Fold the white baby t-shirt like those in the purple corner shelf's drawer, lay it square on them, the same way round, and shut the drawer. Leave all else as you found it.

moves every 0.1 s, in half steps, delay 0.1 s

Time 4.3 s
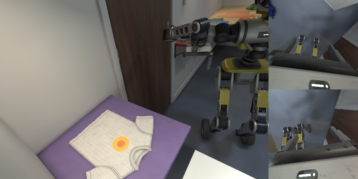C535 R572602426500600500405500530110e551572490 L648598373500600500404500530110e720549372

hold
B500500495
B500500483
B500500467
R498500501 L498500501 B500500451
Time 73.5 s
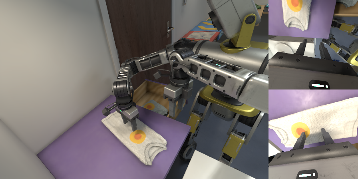C535 R478633365499600500435500576055e484593435 L529606354492599493576511565044e574556298

R501526502502500499500
R501524502
R503522500
R501518502499500498500
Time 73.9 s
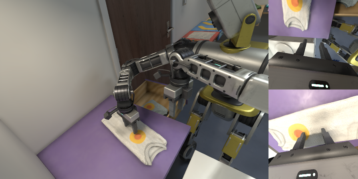C535 R479639365500600500435500576055e484595436 L529606354492599493576511565044e574556298

R501512502
R500506500
hold
hold
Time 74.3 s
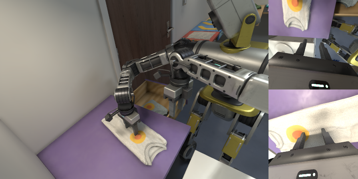C535 R479641365500600500435500576055e484596436 L529606354492599493576511565044e574556298

hold
R500502500
R500504500
R500508500
R500508500
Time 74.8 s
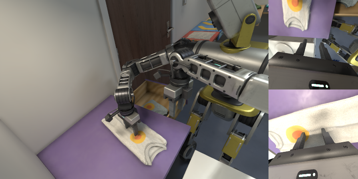C535 R479642365500600500435500576055e485596436 L529606354492599493576511565044e574556298

R500508500
R500508500
hold
hold
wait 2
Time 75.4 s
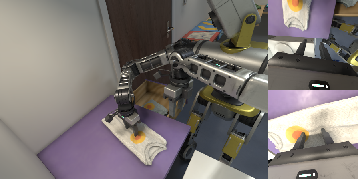C535 R479642365501600499435501576055e485596437 L529606354492599493576511565044e574556298

R500506500501502502496
hold
hold
hold
R498506501503500500496
